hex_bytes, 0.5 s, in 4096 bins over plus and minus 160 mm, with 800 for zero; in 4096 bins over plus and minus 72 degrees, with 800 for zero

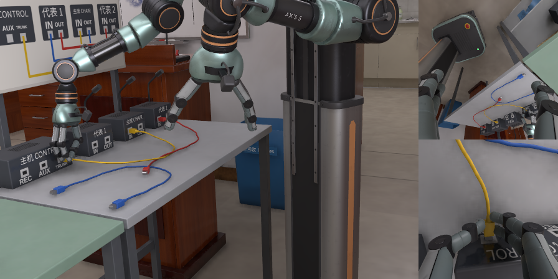R -416 373 1298, -6 99 -14, -40 -15 -90, 7, tips 0 -12 144, 12 10 146, -12 14 147. L -8 195 852, -13 93 34, -98 -7 -19, 126, tips 0 75 145, 12 -74 147, -12 -74 147. Base. Camera 1194, -1 26 97, 100 6 0

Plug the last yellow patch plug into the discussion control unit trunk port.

7787F97F5800800800FFF80080080080080080080080080080A7F97FD800800800000800800800800800800800800800800800800
